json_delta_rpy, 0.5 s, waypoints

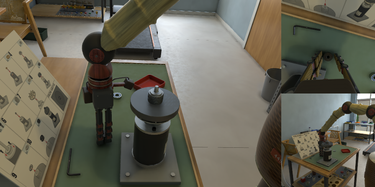R 712 -210 32, 1 0 -100, 5 -100 0, 46. Base. Camera 790 340 568, -27 -77 -57, -95 29 6

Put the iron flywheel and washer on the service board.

{"arm": {"position": {"x": -0.4, "y": 1.2, "z": 59.8}, "rotation": {"roll": -0.1, "pitch": 0.2, "yaw": 0.0}}, "base": {"forward": 0.2, "left": -0.1, "turn_left": 0.0}}
